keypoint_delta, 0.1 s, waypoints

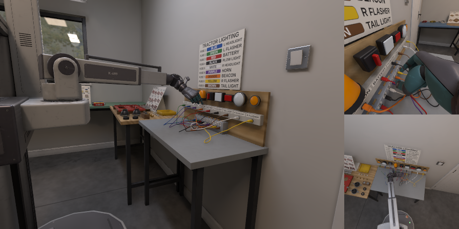R 187 110 1142, 57 77 27, 43 0 -90, 7, tips 14 30 121, 15 72 123, 7 33 77, -8 29 70, -18 30 62. Base. Camera 1074, 0 17 99, 100 -2 0

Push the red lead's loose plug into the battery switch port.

R443470475488502525512502475t502480502i500516500m500503509r499501504l500501503 B500500500
